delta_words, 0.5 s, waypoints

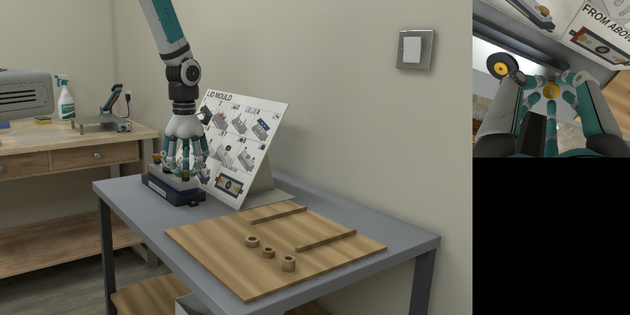R -131 323 1081, 0 100 0, 8 0 -100, 40, tips 0 -28 146, 26 -10 146, 18 22 146, -16 23 146, -27 -8 146. Base. Camera 413, 0 26 97, 100 -1 0

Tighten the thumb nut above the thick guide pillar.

R left 14 up 33 away 22 ccw 42 open 3t500498501i502501500m499502500r499501500l499499500 B500500500
